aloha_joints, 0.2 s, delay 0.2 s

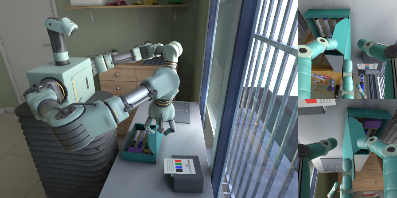R joints 100 45 -83 87 -106 117 34, 514 -216 204, -10 31 -94, -89 41 22, 40, tips 0 -28 146, 24 13 146, -24 14 146. L joints 102 26 -87 85 -99 105 53, 517 56 205, -11 -31 -95, 89 39 -23, 40, tips 0 28 147, 25 -14 146, -25 -13 146. Torso joints 263. Base. Camera 573 -820 626, -14 89 -44, 99 15 -2
[1.782, 0.455, -1.514, 1.480, -1.727, 1.835, 0.921, 0.28, 0.000, 0.028, 0.147, 0.025, -0.014, 0.146, -0.025, -0.013, 0.146, 1.741, 0.783, -1.445, 1.523, -1.847, 2.039, 0.585, 0.28, 0.000, -0.028, 0.146, 0.024, 0.013, 0.146, -0.024, 0.014, 0.146, 0.263, 0.000, 0.000, 0.000]

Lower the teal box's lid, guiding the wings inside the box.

[1.694, 0.487, -1.452, 1.611, -1.738, 1.733, 1.139, 0.29, 0.000, 0.028, 0.147, 0.024, -0.013, 0.146, -0.025, -0.014, 0.146, 1.638, 0.826, -1.361, 1.658, -1.815, 1.941, 0.799, 0.28, 0.000, -0.028, 0.146, 0.024, 0.013, 0.147, -0.024, 0.014, 0.146, 0.263, 0.000, 0.000, 0.000]
